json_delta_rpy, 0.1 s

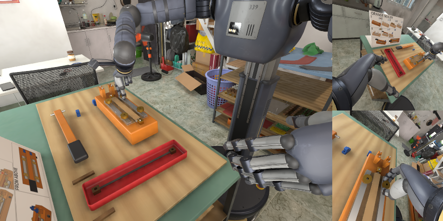R 498 -273 98, 0 0 -100, -24 -97 0, 22, tips 15 27 124, 24 64 125, 6 65 125, -10 43 56, -22 42 51. L 517 298 255, -36 -74 -57, -93 31 18, 96, tips 15 12 123, 21 -106 124, 4 -106 125, -13 -107 122, -28 -104 102. Base. Camera 766 371 441, -51 -67 -54, -78 63 -3

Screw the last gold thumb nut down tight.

{"right": {"rotation": {"roll": 0.0, "pitch": 0.0, "yaw": 11.5}, "grip": 0.28}}
